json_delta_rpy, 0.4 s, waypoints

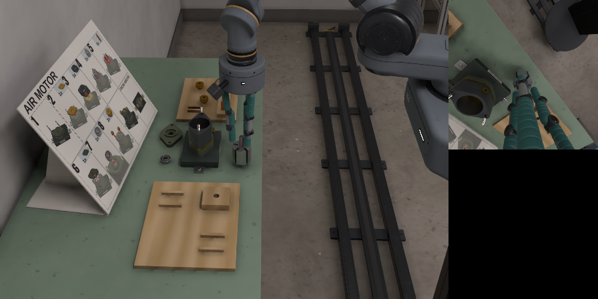R 490 -136 74, 0 1 -100, -100 -7 0, 30. Base. Camera 452 998 874, 6 -80 -60, -100 -6 -2

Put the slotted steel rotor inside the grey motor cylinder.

{"arm": {"position": {"x": 0.8, "y": 0.4, "z": -9.0}, "rotation": {"roll": 0.0, "pitch": -0.1, "yaw": 0.0}}, "base": {"forward": 0.0, "left": 0.1, "turn_left": 0.0}}
